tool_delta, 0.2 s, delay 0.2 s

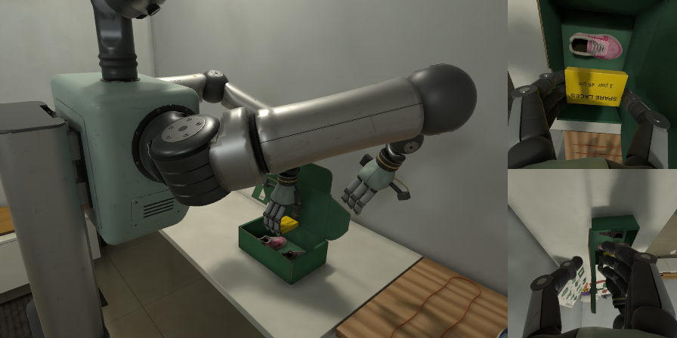R 301 438 847, -26 91 33, -76 2 -65, 29, tips 0 -24 145, 23 23 146, 0 23 146, -23 23 146. L 111 575 946, -1 100 0, 75 1 66, 80, tips 0 52 145, 23 -45 147, 0 -45 146, -23 -45 146. Base. Camera 702, 1 38 93, 100 -2 0

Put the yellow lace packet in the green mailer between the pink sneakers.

R499499501500500500501t500500500i500500500m500500500r500500500 L499501519500499501485t500489500i500506500m500506500r500506500 B500500500
